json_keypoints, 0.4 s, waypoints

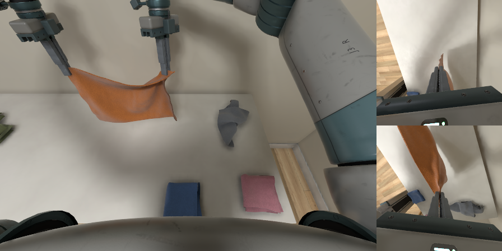R 609 86 1153, -27 -2 -96, 79 -57 -22, 5. L 607 451 1152, -16 -1 -99, 99 0 -16, 3. Base. Head 0 55. Camera 129 3 1489, 57 0 -82, 0 -100 0
{"right": {"points": [641.7, 87.4, 1268.0, 599.2, 92.5, 1155.2, 618.7, 78.6, 1149.9]}, "left": {"points": [625.7, 451.9, 1270.7, 618.3, 450.8, 1150.4, 595.9, 450.8, 1153.9]}, "base": [0.0, 0.0, 0.000], "head": [0.000, 0.960]}

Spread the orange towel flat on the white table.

{"right": {"points": [686.0, 100.1, 1270.7, 641.8, 106.1, 1158.8, 656.2, 93.0, 1154.2]}, "left": {"points": [667.6, 464.9, 1274.4, 657.0, 464.8, 1154.4, 637.2, 464.8, 1157.8]}, "base": [-0.3, 0.0, 0.000], "head": [0.000, 0.959]}
